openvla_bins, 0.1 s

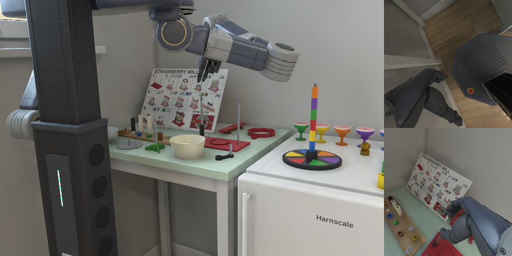R 33 -192 1339, -29 90 32, 25 -25 93, 33, tips 15 23 124, 23 70 125, 7 71 126, -10 40 66, -21 39 60. L -393 371 1281, -21 87 -44, -28 -49 -83, 96, tips 15 12 123, 21 -106 124, 4 -106 125, -13 -107 122, -28 -104 102. Base. Camera 1218, -3 -97 -23

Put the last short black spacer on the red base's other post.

117 127 142 127 127 123 89 128 128 128 128 128 128 128 128 128 128 128 128 128 128 128 128 128 128 128 128 128 255 128 128 128 128 128 128 128 128 128 128 128 128 128 128 128 128 128 128
